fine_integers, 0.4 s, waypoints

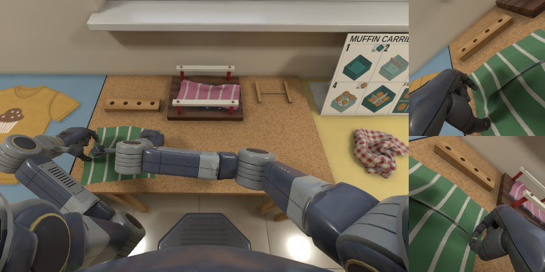R 385 193 14, 0 5 -100, 100 -3 -1, 0, tips 16 38 123, 17 53 124, 6 45 63, -10 43 56, -22 42 51. L 384 393 31, 0 -5 -100, -100 3 0, 41, tips 15 -9 124, 15 -85 125, 6 -44 74, -10 -41 66, -22 -40 59. Base. Head 0 60. Camera 99 2 621, 50 0 -87, 0 -100 0
38508,19328,1385,-22304,-21568,-493,0,1612,3751,12280,1665,5304,12365,636,4535,6260,-1043,4270,5578,-2200,4191,5073,38424,39253,3126,21612,-22251,572,4081,1481,-860,12437,1508,-8530,12526,616,-4352,7424,-994,-4053,6610,-2164,-3956,5871,0,0,0,13,10490

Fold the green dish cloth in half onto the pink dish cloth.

38488,19320,1305,-22308,-21573,-479,0,1721,4853,11869,1867,4321,11951,632,4547,6267,-1066,4302,5565,-2142,4140,5111,38008,39196,3145,21609,-22253,572,4061,1495,-836,12436,1503,-8529,12557,615,-4312,7366,-1004,-4051,6542,-2144,-3959,5881,8,-8,2,8,10488
